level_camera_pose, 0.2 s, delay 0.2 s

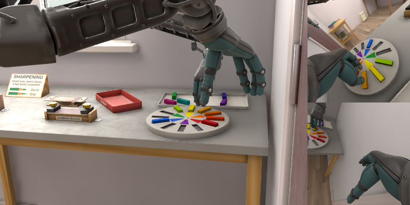R 137 211 727, 0 100 0, 85 0 53, 96, tips 15 -12 123, 21 106 124, 4 106 125, -13 107 122. L 145 370 1199, 0 100 0, 43 -1 90, 23, tips 15 -27 125, 24 -66 125, 6 -66 126, -10 -40 66. Base. Camera 428, -1 30 96, 100 4 0
R534553432500600500585500553096t500500500i500500500m500500500r500500500 L536593550500600500543499590023t500500500i500500500m500500500r500500500 B500500500

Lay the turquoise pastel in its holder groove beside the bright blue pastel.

L527594575500600501565499576023
